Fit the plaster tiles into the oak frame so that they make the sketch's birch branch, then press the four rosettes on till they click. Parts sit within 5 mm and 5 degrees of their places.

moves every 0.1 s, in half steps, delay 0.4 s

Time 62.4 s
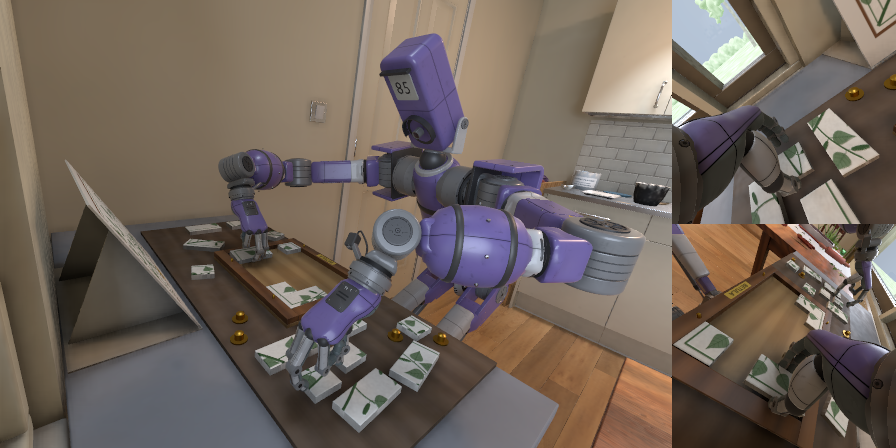C517 R452585443489599513565517426045t515516624i524576625m506576626r490543556e471541517 L502584343500600500576500565056t515489624i524418626m506417625r490460566e596533354

R497500501499500502500
R494502501
R494502501
R494502501t500509499i500496500m500495499
Rt500503500i500499500m500498500
Rt500499500i500501500m500501500
Rt500498500m500501500
Rt500498500i500502500m500502500
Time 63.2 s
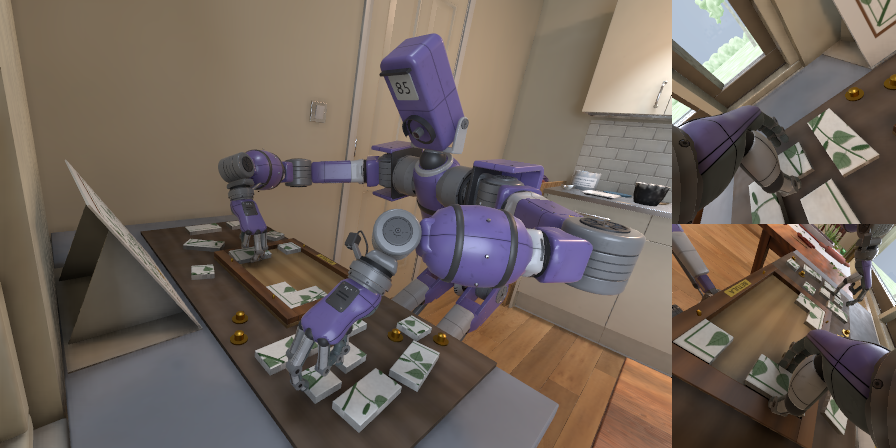C517 R451585443488599512564517426045t515516624i524576625m506576626r490543556e471542517 L502584343500600500576500565056t515489624i524418626m506417625r490460566e596533354

Rt500497500i500502500m500502500
Rt500497500i500502500m500502500
Rt500497500
hold
R498500503
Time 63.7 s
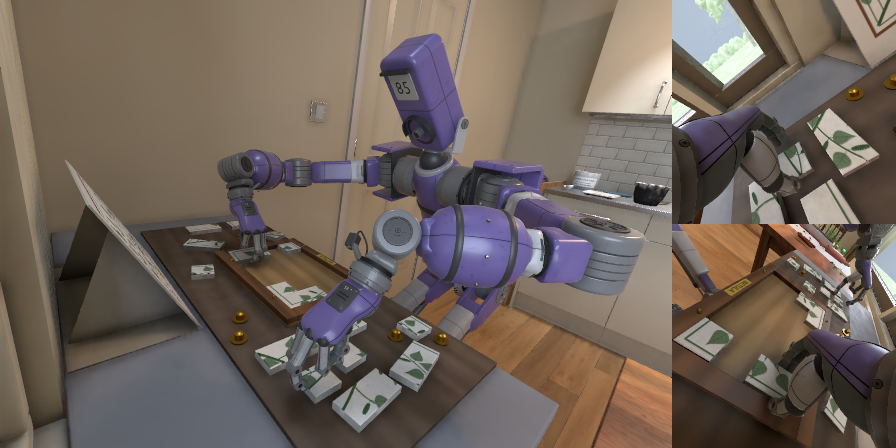C517 R451585443488598513564517426048t515515624i524578625m506578626r490543556e471541517 L502584343500600500576500565056t515489624i524418626m506417625r490460566e596533354

R494500506
R495496504t500501500m500501500r500499501
R500490500r500498504
R503474499m500501499
R500464500t500498500i500503500m500503499
R490462508497508501500t500492500i500509500m500508500r500499504e499478513
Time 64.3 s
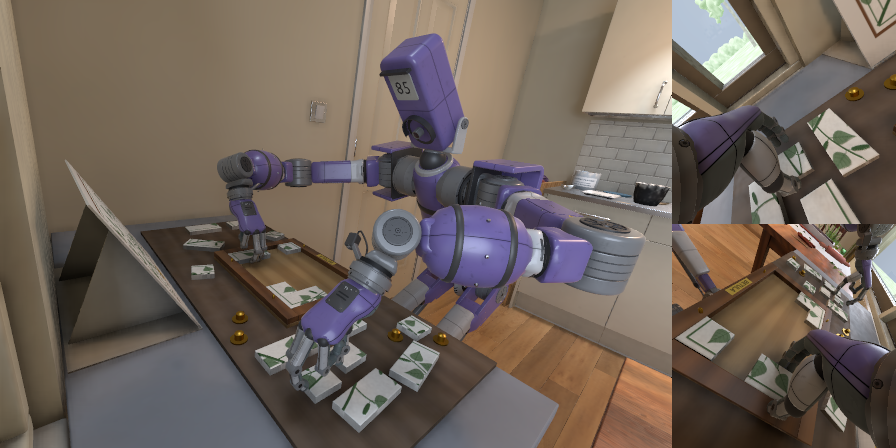C517 R450585444488599512565517426054t515511624i524580625m506580626r490543556e471542518 L502584343500600500576500565056t515489624i524418626m506417625r490460566e596533354

R480470520494518501500t500487500i500514500m500513500r500499504
R463474536494532501500t500484500i500516500m500516500r500499504
R448478548492546502500t500484499i500516499m500516500r500500503
R435484561490558501500m500511500
R427492570488566500500
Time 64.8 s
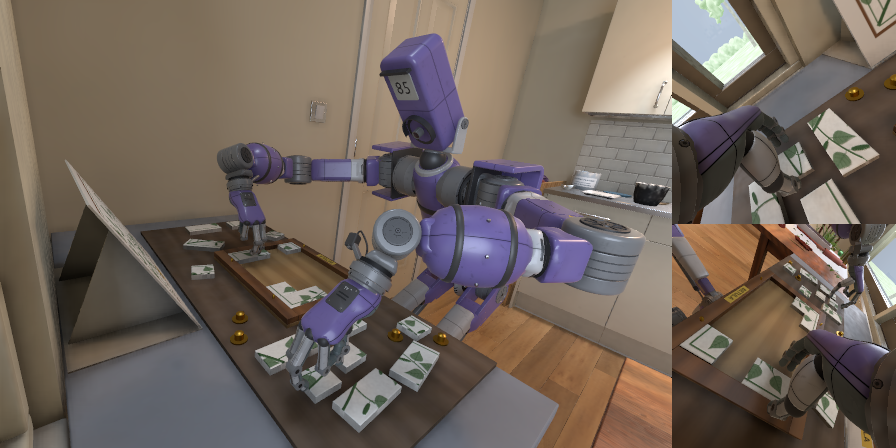C517 R450579444488599512563517424060t515509624i524584625m506584625r490541561e471538518 L502584343500600500576500566056t515489624i524418626m506417625r490460566e596533354

R421496575488572500500e523494576
R421498575490572501500
R424500575490570501500
R425502573491570499500
R426504571491568499500
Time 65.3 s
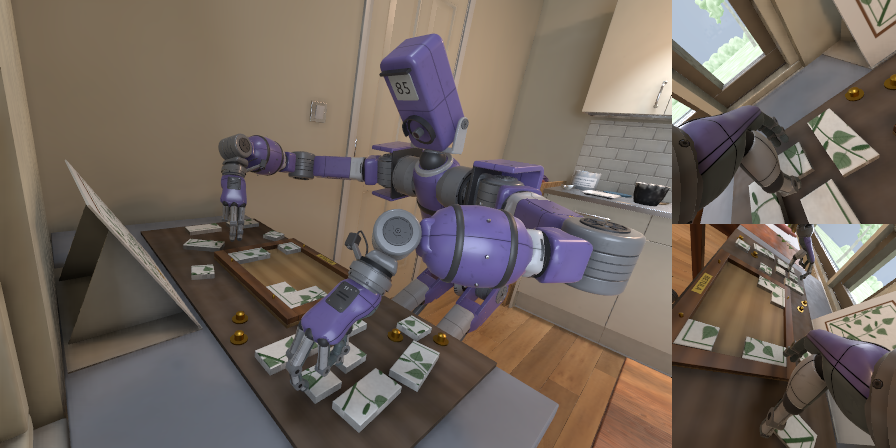C517 R435574458492599508523510403096t515489623i524605625m506605626r490540566e473537534 L502584343500600500576500565056t515489624i524418626m506417625r490460566e596533354

R430508565494562498500
R440520557497554498500
R451530547497546498500
R463538536498534499500e504504505
R472540525500524500500e503506502
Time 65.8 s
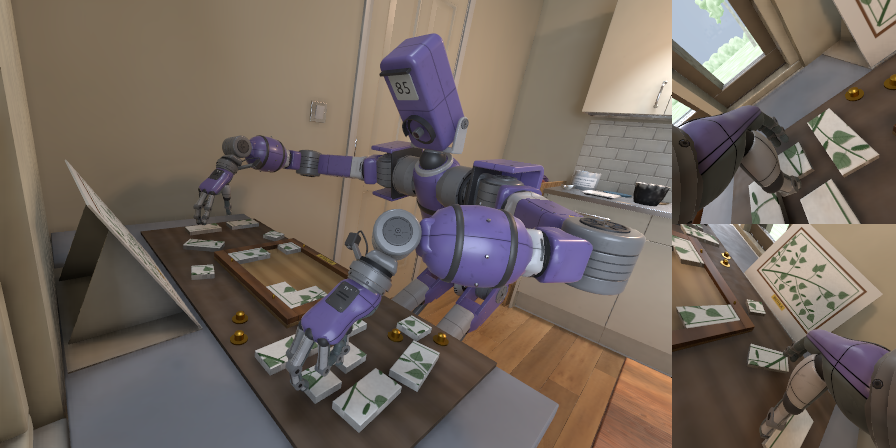C517 R414574478497600503458501409096t515489623i524605625m506605626r490540566e478536548 L502584343500600500576500565056t515489624i524418626m506417625r490460566e596533354

R484530514499514502500e501502503
R492520505500508500500e502504501
R497506501500502500500
hold
hold
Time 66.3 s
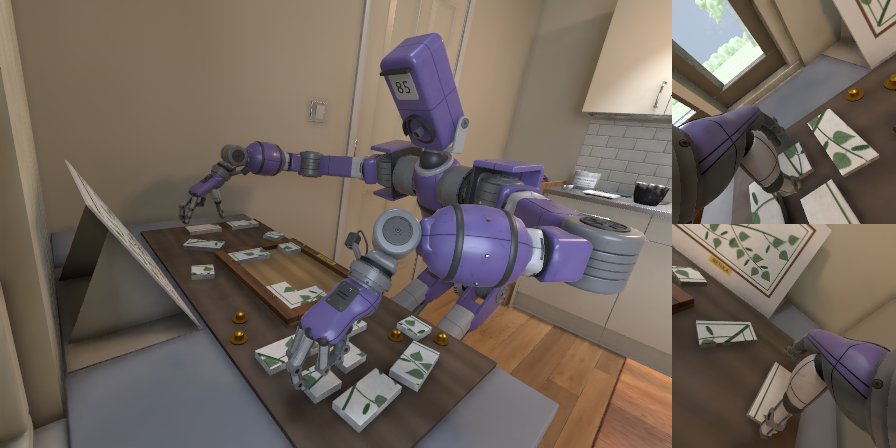C517 R402581490500600500427500432096t515489623i524605625m506605626r490540566e479537549 L502584343500600500576500566056t515489624i524418626m506417625r490460566e596533354

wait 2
R501508503
R501518503
R500520500
R500516500
R500512500
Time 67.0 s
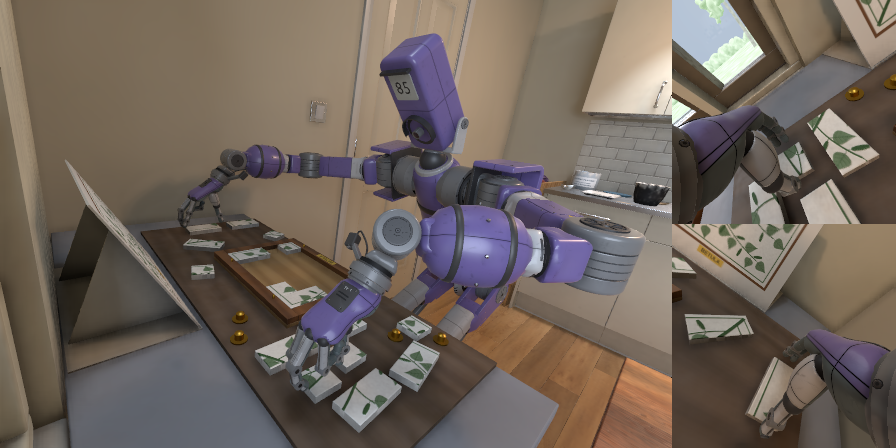C517 R401584490500600500425500434096t515489623i524605625m506605626r490540566e479538549 L502584343500600500576500565056t515489624i524418626m506417625r490460566e596533354

hold
R500502500
Rt500502501i500498501m500498500
Rt500507501i500492501m500492500
Rt500512501i500488501m500489500
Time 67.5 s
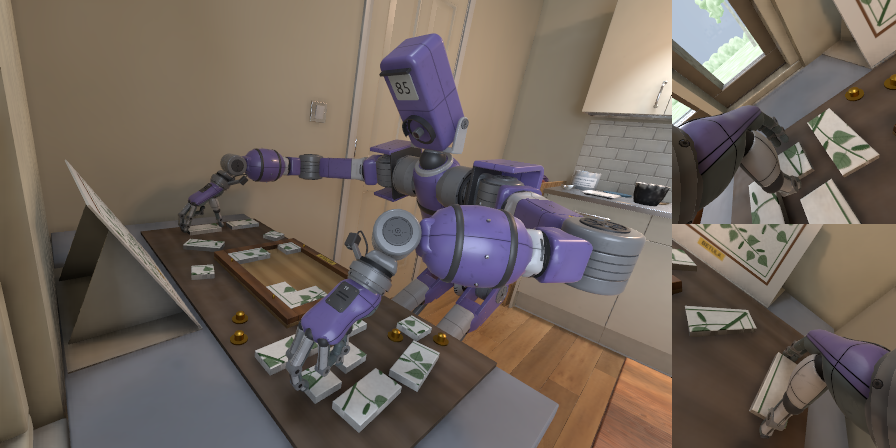C517 R401588491500600500425500434096t515489623i524605625m506605626r490540566e480539549 L502584343500600500576500565056t515489624i524418626m506417625r490460566e596533354

Rt500503501i500501500m500495500
Rt501508503i499502499m500501500
Rt501513505i499500501m500499501r500500497
Rt500516504i499495502m500496501
R498494499r500500497
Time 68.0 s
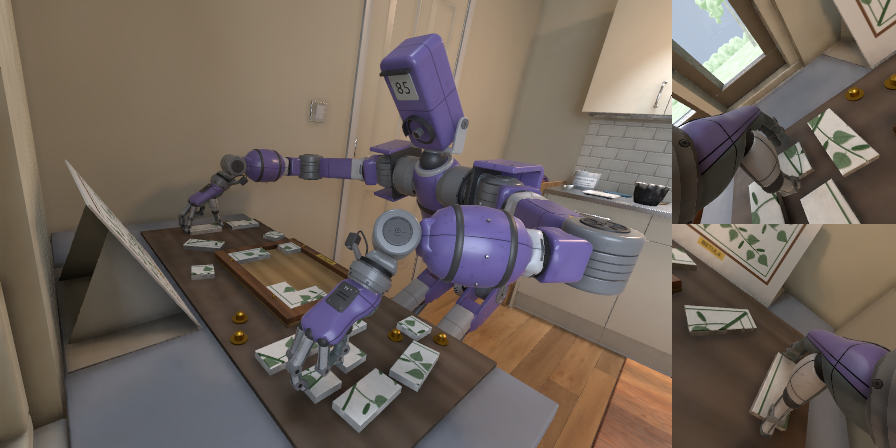C517 R401588491500600500425500434096t515489622i524601626m506600625r490540566e480539549 L502584343500600500576500566056t515489624i524418626m506417625r490460566e596533354

R498486499t500512503i500494502m500493501r500500497
R500476500m500493500
R502472501r500501497
R500474500r500501497
R498480499
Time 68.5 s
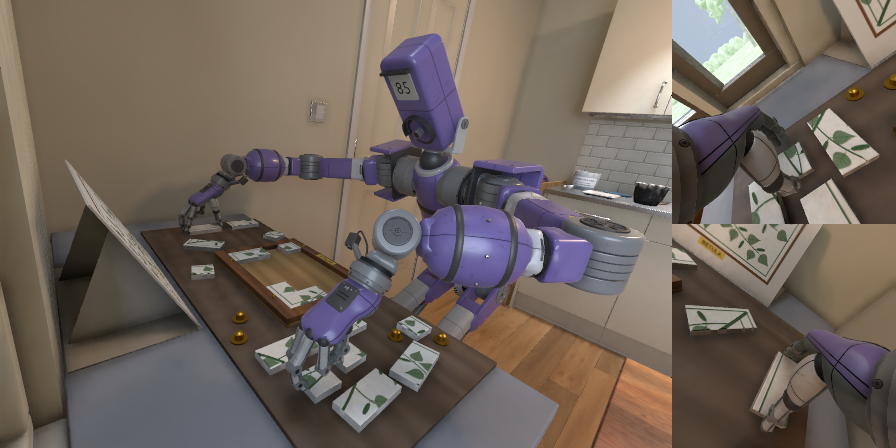C517 R401588491500600500425500434096t515492624i524603625m506603626r490540563e479539549 L502584343500600500576500565056t515489624i524418626m506417625r490460566e596533354

R500490500r500501497
hold
hold
hold
hold
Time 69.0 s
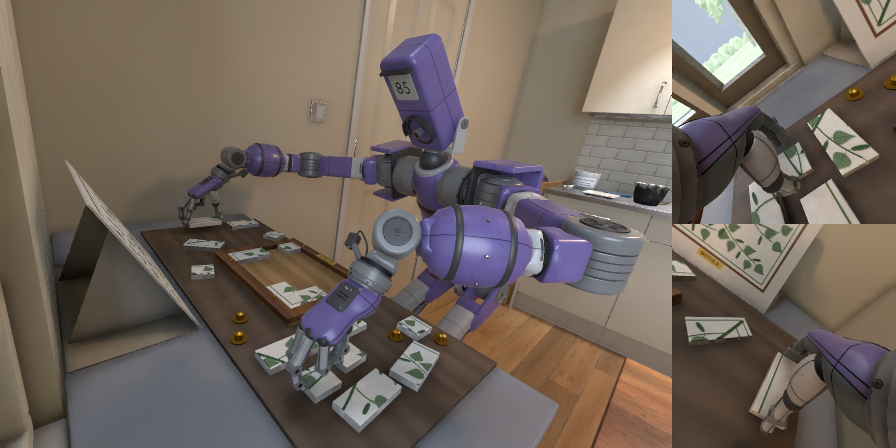C517 R401582491500600500425500434096t515491624i524602625m506602625r490541558e479538549 L502584343500600500576500565056t515489624i524418626m506417625r490460566e596533354

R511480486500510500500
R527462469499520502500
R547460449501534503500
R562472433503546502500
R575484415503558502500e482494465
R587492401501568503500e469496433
